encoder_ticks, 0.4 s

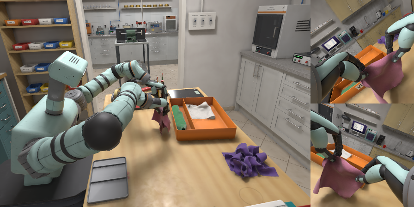R joints 135 61 -88 117 -133 73 -89, 557 -4 1042, 22 44 -87, 98 -10 20, 0, tips 12 31 106, 14 44 106, 4 42 106. L joints 115 69 -61 115 99 -89 102, 565 84 1057, 17 -25 -95, -98 9 -20, 0, tips 14 -34 103, 17 -47 105, 4 -46 105. Torso joints 116. Base. Camera 430 -789 1448, 11 90 -41, 99 -13 -3
3581,2745,1048,3378,533,2873,1030,0,12,31,106,14,44,106,4,42,106,3355,2828,1350,3354,3175,1036,3208,0,14,-34,103,17,-47,105,4,-46,105,116,0,0,2048

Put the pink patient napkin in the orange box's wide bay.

3535,2711,1034,3287,510,2815,1000,0,15,51,98,16,30,100,4,35,102,3304,2785,1355,3261,3100,1099,3124,0,14,-44,99,17,-40,102,4,-44,104,116,0,0,2048
